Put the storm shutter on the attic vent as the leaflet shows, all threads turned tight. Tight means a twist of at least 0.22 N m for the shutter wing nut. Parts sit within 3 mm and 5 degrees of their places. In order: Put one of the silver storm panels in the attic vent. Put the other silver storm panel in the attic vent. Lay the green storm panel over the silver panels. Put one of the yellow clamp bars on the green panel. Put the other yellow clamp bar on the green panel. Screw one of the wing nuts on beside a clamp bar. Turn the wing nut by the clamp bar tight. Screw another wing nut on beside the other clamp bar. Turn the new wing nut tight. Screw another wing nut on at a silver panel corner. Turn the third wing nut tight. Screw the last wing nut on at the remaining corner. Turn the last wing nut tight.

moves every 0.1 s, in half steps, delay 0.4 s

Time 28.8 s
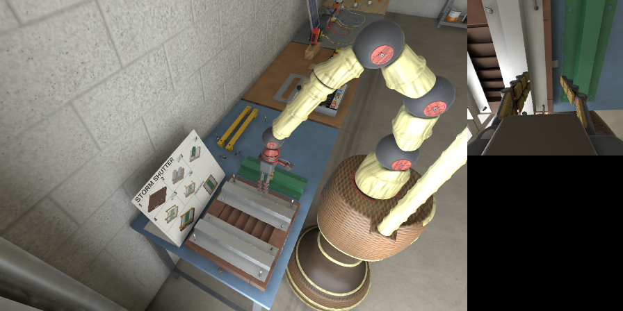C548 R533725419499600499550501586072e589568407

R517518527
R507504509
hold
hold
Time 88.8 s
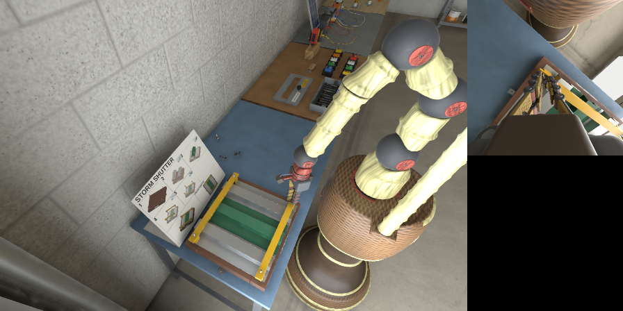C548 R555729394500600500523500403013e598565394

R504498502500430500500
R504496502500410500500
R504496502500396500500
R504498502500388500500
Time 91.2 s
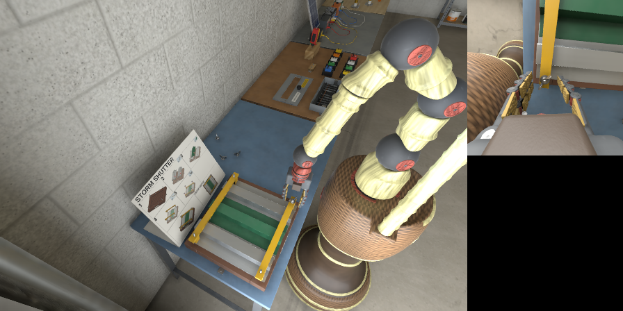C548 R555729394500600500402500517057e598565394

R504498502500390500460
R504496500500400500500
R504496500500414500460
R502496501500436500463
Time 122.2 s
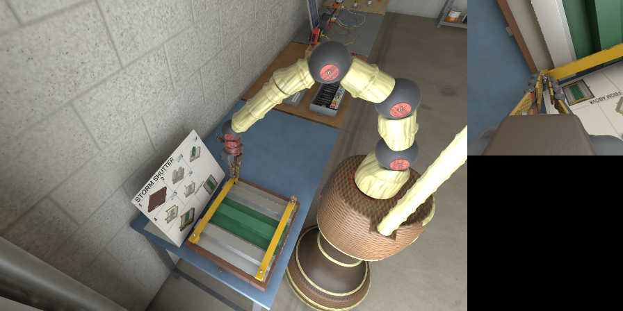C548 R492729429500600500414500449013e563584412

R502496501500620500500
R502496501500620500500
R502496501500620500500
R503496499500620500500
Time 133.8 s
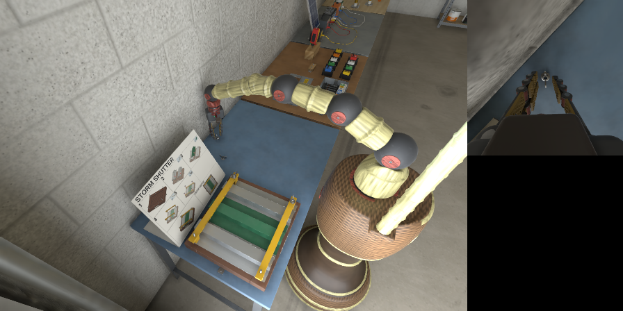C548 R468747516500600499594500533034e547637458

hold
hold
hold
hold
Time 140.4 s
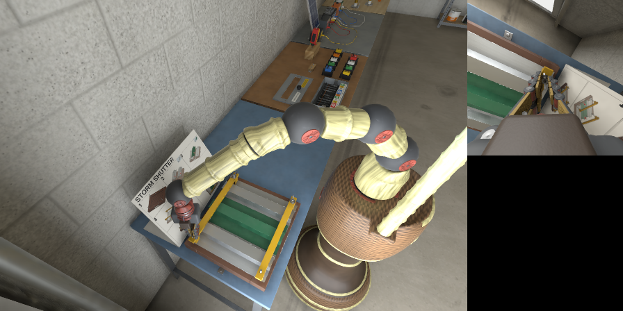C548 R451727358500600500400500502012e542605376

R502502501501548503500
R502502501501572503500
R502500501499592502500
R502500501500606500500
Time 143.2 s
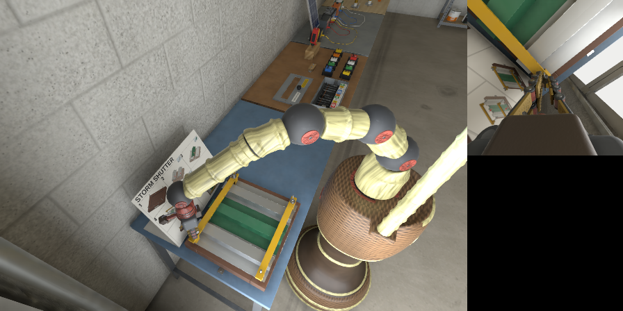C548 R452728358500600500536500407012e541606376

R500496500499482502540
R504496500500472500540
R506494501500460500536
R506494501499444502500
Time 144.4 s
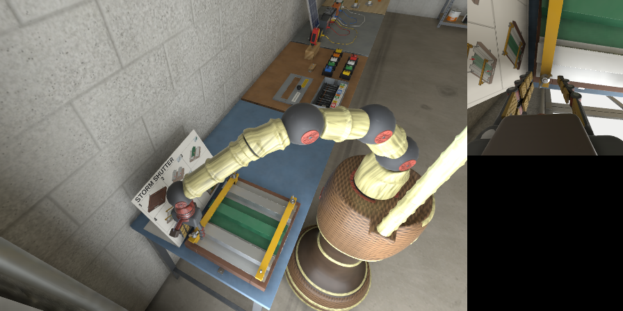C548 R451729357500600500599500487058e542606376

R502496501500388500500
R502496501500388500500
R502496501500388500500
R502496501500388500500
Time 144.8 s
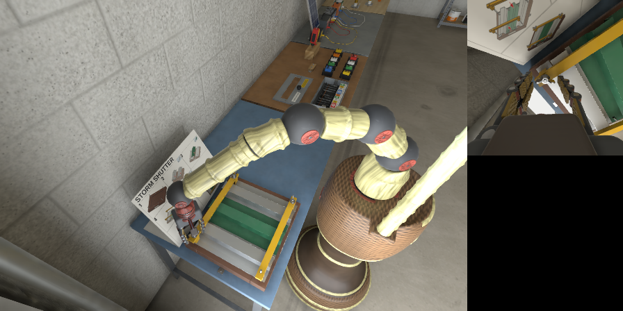C548 R452728358500600500577500563058e542606376

R502496501500386500500
R502496501500386500500
R504496502500388500500
R504496502500388500500
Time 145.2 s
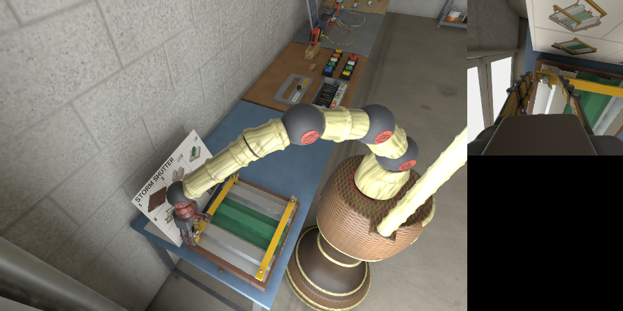C548 R451729358500600500507500600058e541606376

R502494501500388500500
R502496501500388500500
R503496499500388500500
R504496500500388500500
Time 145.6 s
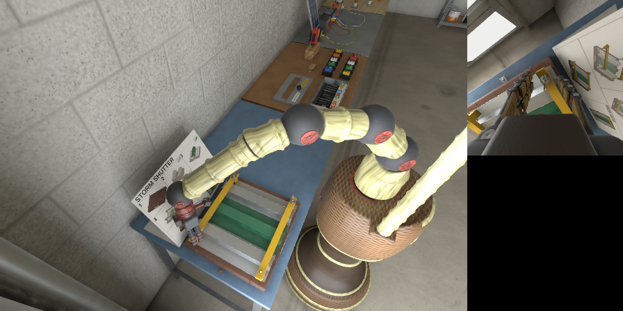C548 R451729358500600500431500572058e541606376

R503496499500388500500
R502496501500388500500
R504496502500388500460
R504494502498388499460
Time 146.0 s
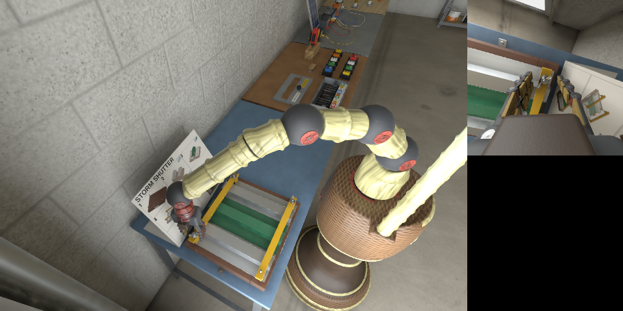C548 R451729358500600500400500499058e541606375

R504494500498390499460
R504496500500400500500
R504496500499414502500
R503496499499434502460
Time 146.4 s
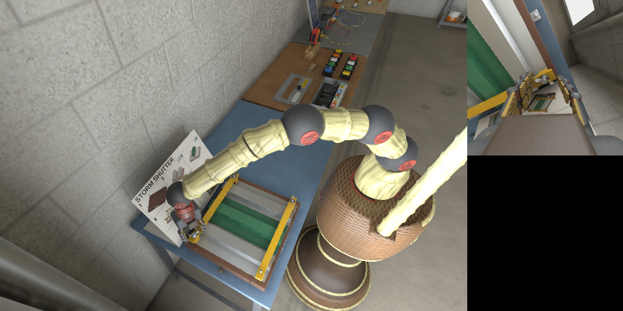C548 R451728358500600500433500426058e541606375

R504496502500456500465
R504498502500482500500
R502496501500506500500
R503494499500524500500
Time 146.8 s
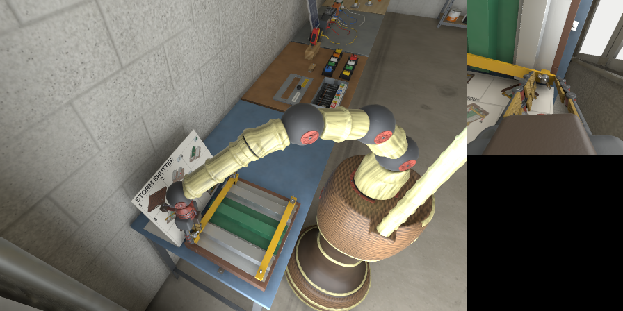C548 R451728357500600500489500401036e542606375

R503494499500536500500
R503494499499554502500
R502494501499572502500
R502494501500594500500
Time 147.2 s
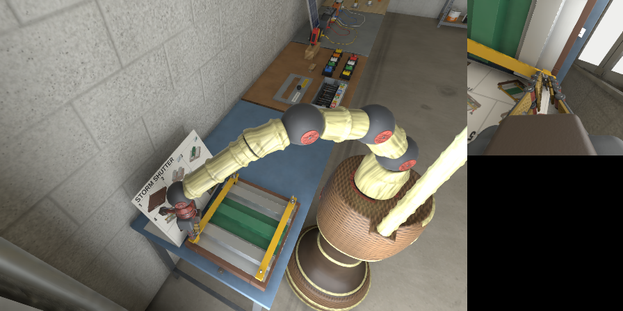C548 R451729358500600500490500400013e541606375

R500494500500610500500
R501494498500618500500
R501494498499620502500
R500494500499620502500
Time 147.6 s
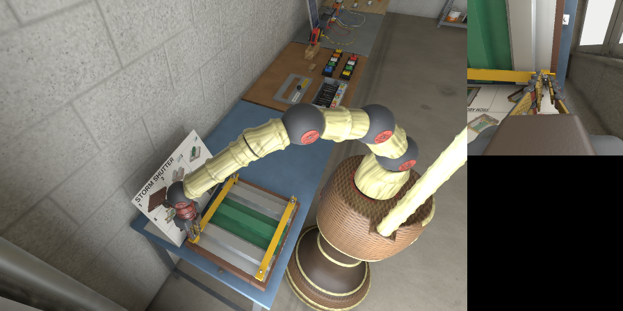C548 R451729358500600500444500417013e541606376

R500494500499620502500
R500494500500620500500
R500494500500620500500
R500494500499620502500
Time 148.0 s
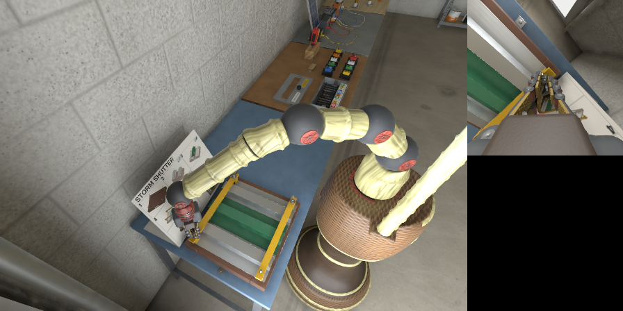C548 R451729358500600500401500489013e541606376

R500494500499620502500
R500494500499620502500
R500494500499620502500
R502494501501620503500
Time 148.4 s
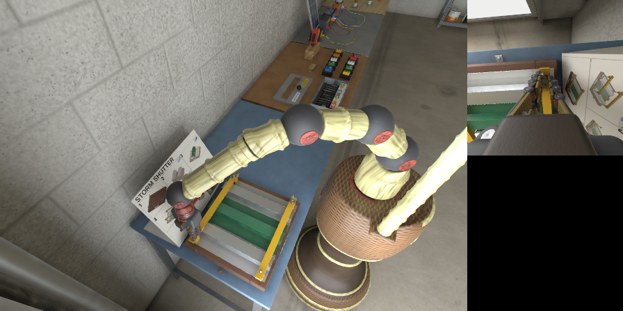C548 R451729358501600500427500569013e541606376

R502494501501620503500
R502494501499620502500
R502494501499620502500
R502494501499622502500
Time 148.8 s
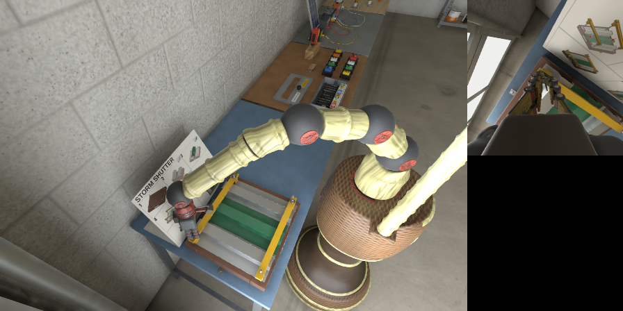C548 R452729358500600500506500600013e541606376

R503494499500620500500
R501494498500620500500
R503494499501620503500
R503494499501620503500
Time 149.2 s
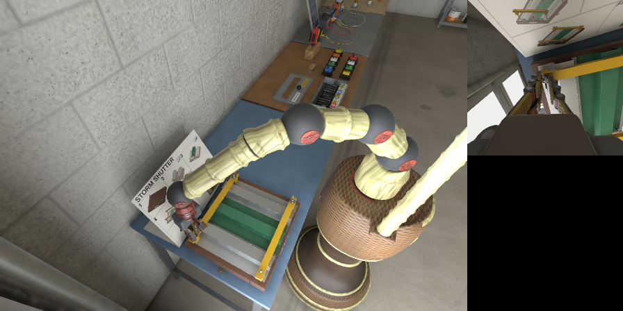C548 R452729358500600500580500559013e541606376

R500494500499620502500
R500494500499620502500
R500494500499616502500
R501494498500594500500
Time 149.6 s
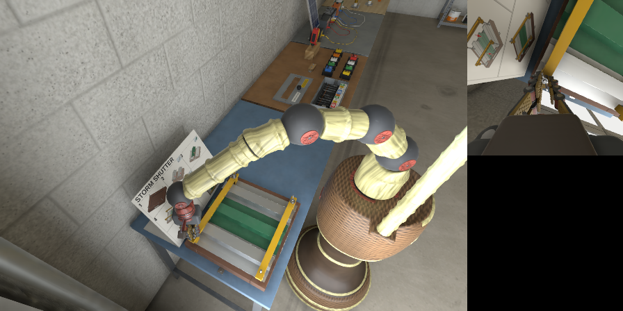C548 R452729358500600500597500477013e541606375

R501494498500568500500
R503494499499536502500
R503494499499514502500
hold
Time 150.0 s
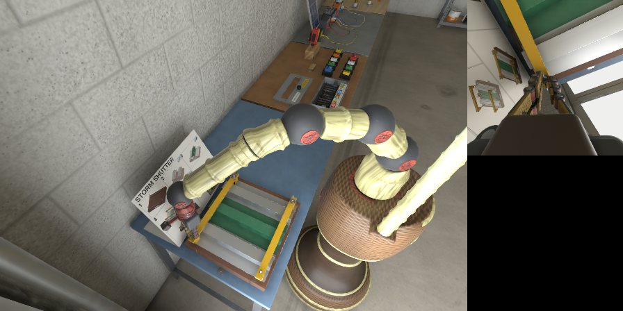C548 R452729358500600500551500414013e541606376

hold
R503494499500494500540
R503494499500490500540
R503494499500486500540
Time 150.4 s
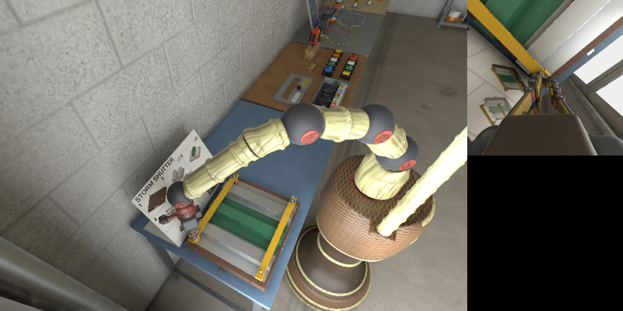C548 R452729358500600500535500407013e541606376

R501494498499480502540
R500496500499470502540
R504498502500458500535
R506498502500444500500
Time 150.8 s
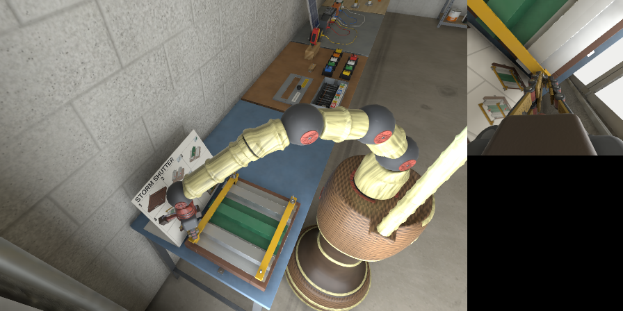C548 R452729357501600500540500409016e541606375

R504494502500428500500
R504494502500410500500
R504496502500396500500
R504498502500390500500
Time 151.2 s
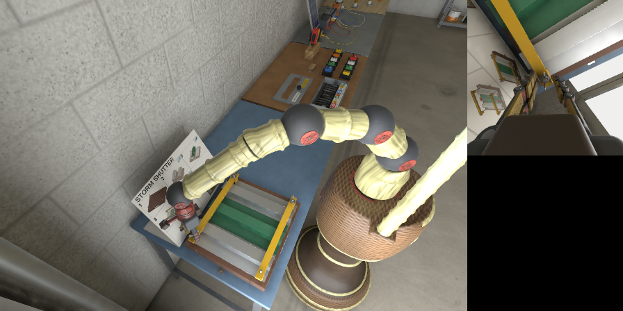C548 R451729357500600500565500424049e541606375

R504496502500388500500
R504496502500388500500
R504496502500388500500
R504496502500388500500
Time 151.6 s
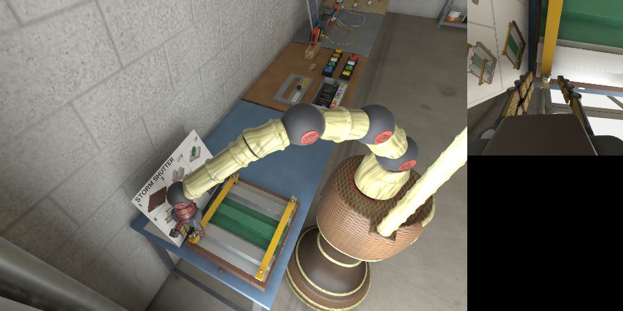C548 R451729357500600500599500486058e541606375

R504496502500386500500
R502496501500386500500
R502496501500388500500
R502496501500388500500
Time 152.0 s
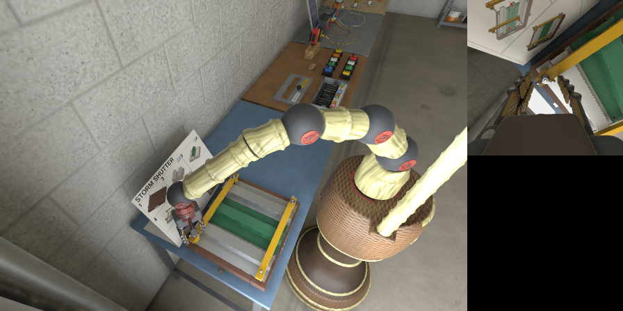C548 R451729358500600500578500563058e541606375

R504496502500388500500
R504496502500388500500
R502494501500388500500
R502496501500388500500
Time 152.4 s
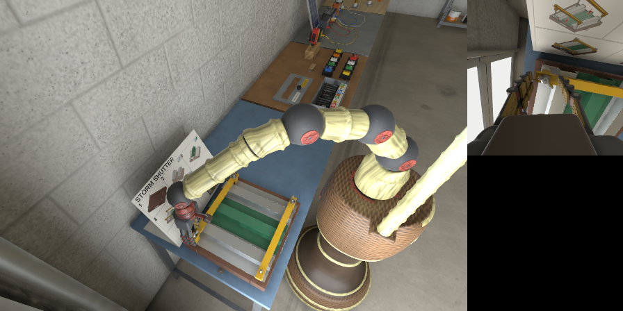C548 R451729358500600500506500600058e541606375

R502496501500388500500
R502496501500388500500
R503494499500388500500
R504496500500388500500
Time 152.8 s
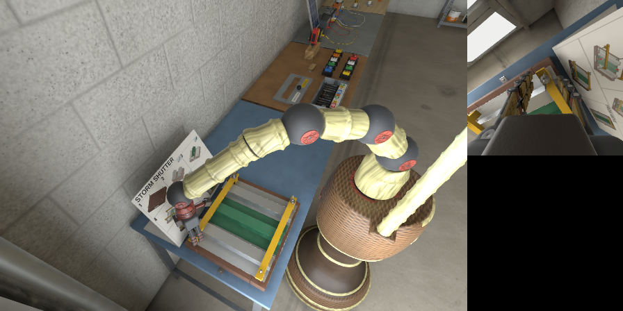C548 R451729358500600500431500573058e541606376

R504496500500388500500
R502496501500388500500
R502496501500386500460
R504496500500386500460
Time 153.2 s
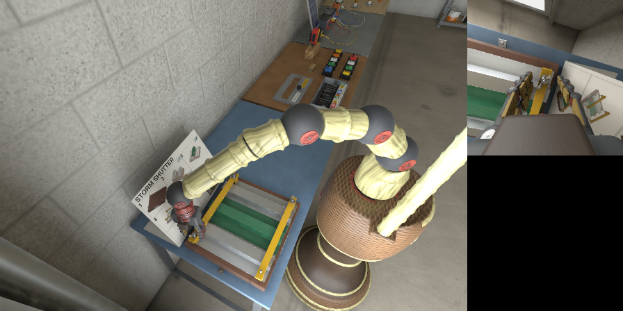C548 R451729357500600500400500499058e541606375

R504494500500390500460
R504494500499402502500
R504496502500416500460
R504496502500434500461
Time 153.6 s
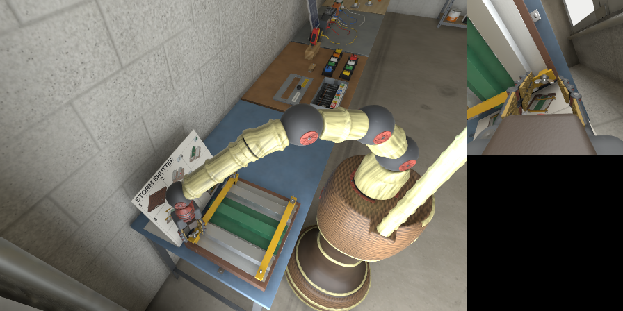C548 R451729357500600500433500426058e541606375

R502496501500456500500
R503496499
R501496498500504500500
R501494498500524500500
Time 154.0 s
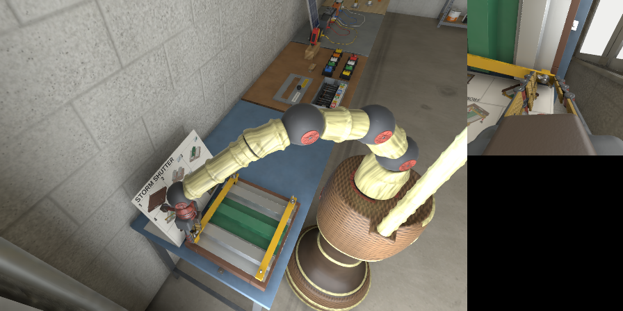C548 R451729357500600501489501401032e541606375

R500494500499538502500
R500494500499554502500
R500494500499572502500
R500494500499594502500
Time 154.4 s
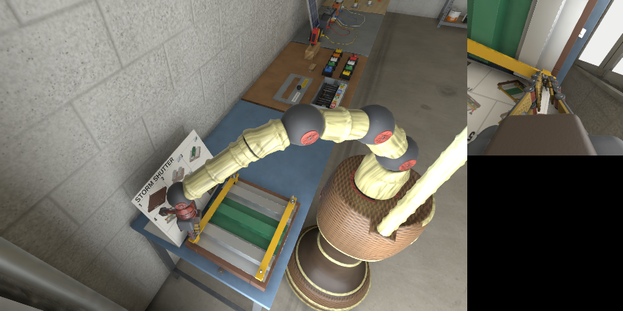C548 R452729357500600501491501400013e541606375

R500494500499612502500
R500494500500620500500
R500494500500622500500
R502494501499622502500
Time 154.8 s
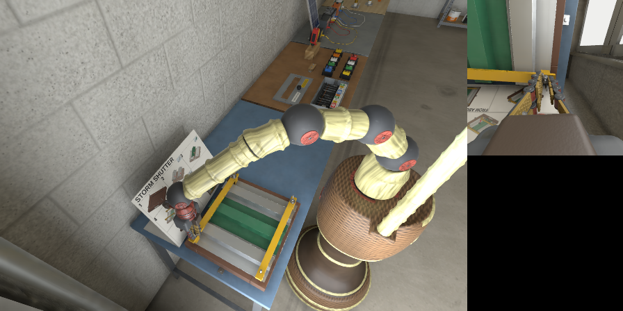C548 R451729357500600500444500417013e541606375

R502494501499622502500
R502494501500622500500
R502494501500620500500
R502494501500620500500
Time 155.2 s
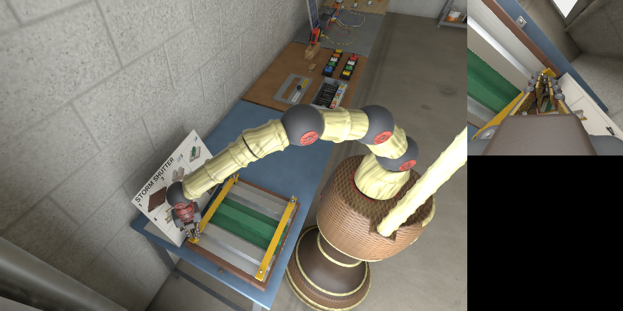C548 R451729358500600500401500488013e541606375

R502494501499620502500
R502494501499620502500
R503494499500620500500
R503494499500620500500
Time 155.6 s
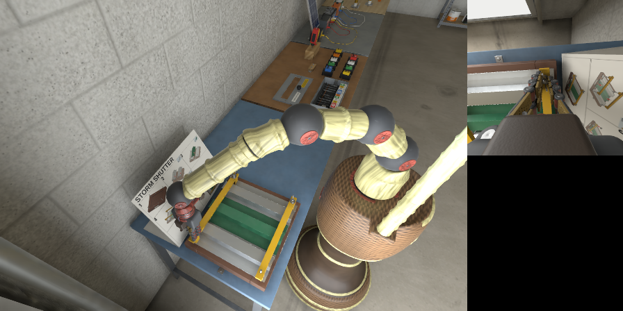C548 R451729358500600500428500569013e541606376

R503494499499620502500
R503494499499620502500
R503494499499618502500
R503494499499618502500
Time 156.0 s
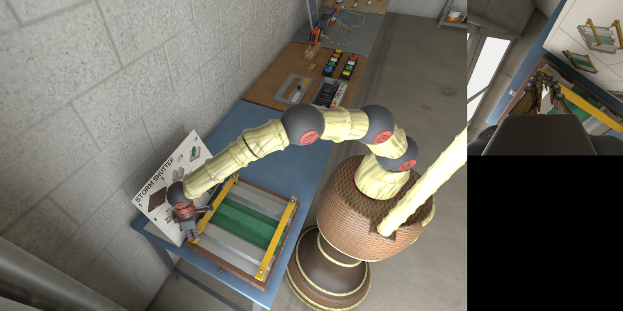C548 R451729358501600500506500600013e541606375

R503494499499620502500
R503494499499620502500
R501494498499620502500
R501494498500620500500
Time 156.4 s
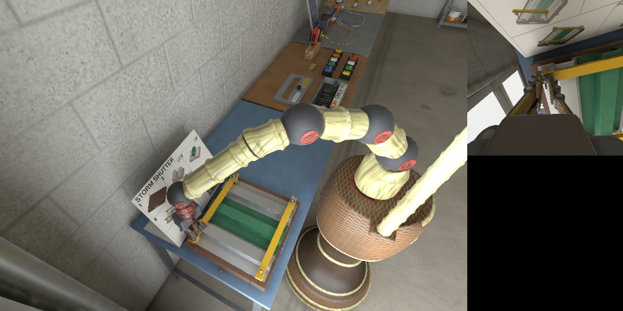C548 R452729358500600500580500560013e541606376

R501494498500620500500
R501494498501620503500
R501494498501616503500
R501494498499594502500
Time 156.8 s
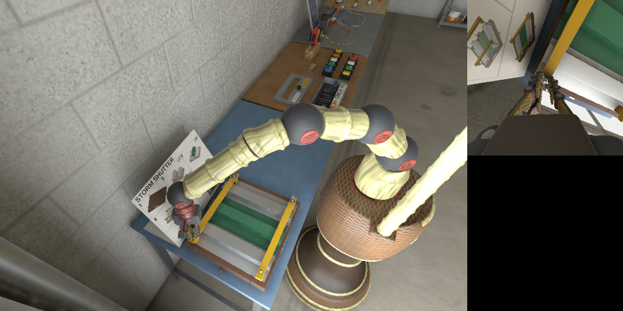C548 R452729358501600500597499477013e541606376

R501494498499568502500
R501494498499536502500
hold
hold
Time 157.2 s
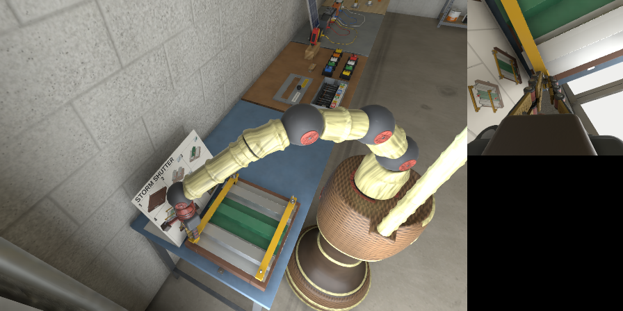C548 R452729358500600500552500414013e541606375

R501494498500496500540
R501494498500492500540
R501494498499486502540
R500494500499480502540
